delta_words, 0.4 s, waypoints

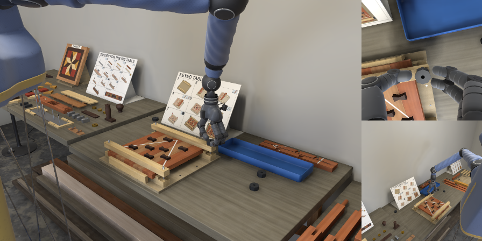R 115 633 1322, 0 100 0, 52 0 -85, 41, tips 0 -32 158, 15 31 160, -15 31 160. Base. Camera 724, -1 37 93, 100 2 0

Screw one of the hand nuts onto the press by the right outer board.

R down 1 near 1 ccw 25 close 20t500513496i500489497m500488497 B500500500
